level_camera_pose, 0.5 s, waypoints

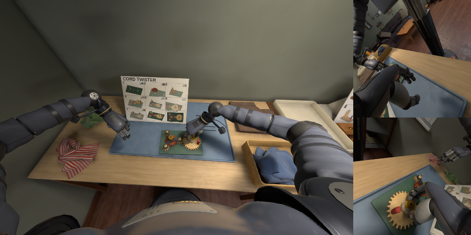R 94 618 324, 1 100 0, -95 1 -32, 20, tips 14 30 124, 24 65 125, 6 65 124, -10 42 56, -22 42 51. L -287 547 304, 0 100 -1, -84 0 55, 38, tips 15 -21 124, 24 -73 126, 6 -74 125, -10 -41 66, -21 -39 60. Camera 691, 0 79 61, 100 0 0
R523654331501600500405501468020t500500500i500500500m500500500r500500500l500500500 L428637326500600499416500555038t500500500i500500500m500500500r500500500l500500500

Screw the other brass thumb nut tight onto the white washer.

R523654331500600500414500552005t503518494i498491497m500493497r500500501 Li500500499r500500499l499500500
